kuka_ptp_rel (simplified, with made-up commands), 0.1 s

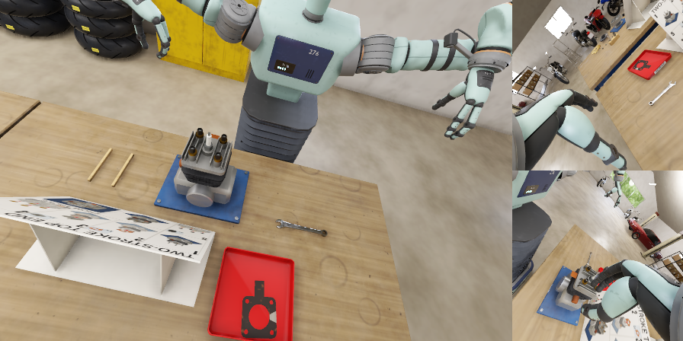R joints 81 112 -50 104 -67 99 99, 387 -356 375, 1 1 -100, 31 95 1, 30, tips 13 18 104, 20 60 106, 6 61 105. L joints 137 112 -90 127 -111 100 -167, 391 329 397, 0 0 -100, -100 0 0, 81, tips 13 10 103, 18 -89 104, 3 -90 105. Torso joints 211. Base. Camera 871 -115 665, -60 8 -79, -14 97 20

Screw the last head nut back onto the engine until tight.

R: PTP_REL {A1 -0.13, A2 0.70, A3 -0.08, A4 -0.15, A5 0.24, A6 0.51, A7 -0.87}
